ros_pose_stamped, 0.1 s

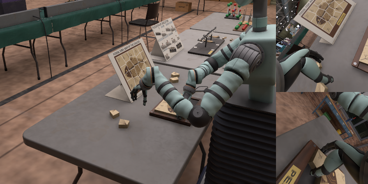R 319 206 34, 9 0 -100, 11 99 1, 63, tips 13 2 104, 18 77 106, 3 77 106. L 521 304 103, 0 0 -100, -94 34 -1, 56, tips 13 -5 105, 18 -73 105, 3 -74 106. Base. Camera -55 1443 771, 41 -80 -44, -88 -47 2
right_pose: {position: {x: 0.3188, y: 0.2059, z: 0.0341}, orientation: {x: 0.053, y: 0.997, z: 0.003, w: 0.047}}
right_gripper: {position: 0.0630}
right_thumb: {thumb_x: 0.0125, thumb_y: 0.0015, thumb_z: 0.1044}
right_index: {index_x: 0.0180, index_y: 0.0772, index_z: 0.1055}
right_middle: {middle_x: 0.0034, middle_y: 0.0771, middle_z: 0.1057}
left_pose: {position: {x: 0.5205, y: 0.3040, z: 0.1032}, orientation: {x: -0.574, y: 0.819, z: -0.002, w: 0.001}}
left_gripper: {position: 0.0560}
left_thumb: {thumb_x: 0.0130, thumb_y: -0.0048, thumb_z: 0.1047}
left_index: {index_x: 0.0177, index_y: -0.0733, index_z: 0.1054}
left_middle: {middle_x: 0.0031, middle_y: -0.0737, middle_z: 0.1057}
base: {forward: 0.0000, left: 0.0000, turn_left: 0.000}

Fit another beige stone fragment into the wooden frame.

right_pose: {position: {x: 0.3190, y: 0.2059, z: 0.0363}, orientation: {x: 0.053, y: 0.997, z: 0.003, w: 0.047}}
right_gripper: {position: 0.0632}
right_thumb: {thumb_x: 0.0129, thumb_y: 0.0009, thumb_z: 0.1044}
right_index: {index_x: 0.0174, index_y: 0.0774, index_z: 0.1056}
right_middle: {middle_x: 0.0034, middle_y: 0.0777, middle_z: 0.1056}
left_pose: {position: {x: 0.5205, y: 0.3041, z: 0.1032}, orientation: {x: -0.574, y: 0.819, z: -0.002, w: 0.002}}
left_gripper: {position: 0.0556}
left_thumb: {thumb_x: 0.0130, thumb_y: -0.0044, thumb_z: 0.1047}
left_index: {index_x: 0.0177, index_y: -0.0730, index_z: 0.1054}
left_middle: {middle_x: 0.0032, middle_y: -0.0735, middle_z: 0.1057}
base: {forward: 0.0000, left: -0.0002, turn_left: 0.000}
